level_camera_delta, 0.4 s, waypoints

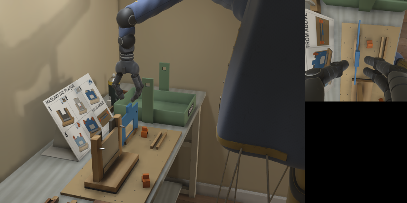R -111 616 1611, 0 100 0, 96 0 -28, 36, tips 0 -30 176, 15 28 178, -15 29 178. Camera 843, 0 37 93, 100 -1 0

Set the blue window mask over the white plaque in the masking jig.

R502552500500500501501t500499500i500500500m500500500
